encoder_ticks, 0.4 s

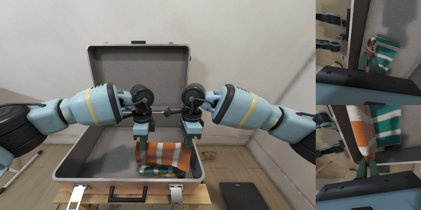R joints 125 28 -82 92 -83 101 -24, 531 -116 225, -21 0 -98, 98 0 -21, 9. L joints 130 18 -88 86 -79 97 159, 529 58 221, -22 2 -98, 98 0 -22, 10. Torso joints 186. Base. Head 0 34. Camera 272 0 596, 82 0 -57, 0 -100 0
3475,2361,1116,3097,1107,3197,1776,9,3522,2257,1041,3031,1148,3150,3855,10,186,0,0,2048,2049,2440

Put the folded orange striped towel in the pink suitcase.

3435,2329,1098,3007,1109,3198,1717,5,3475,2226,1026,2936,1159,3156,3787,6,186,0,0,2048,2049,2440
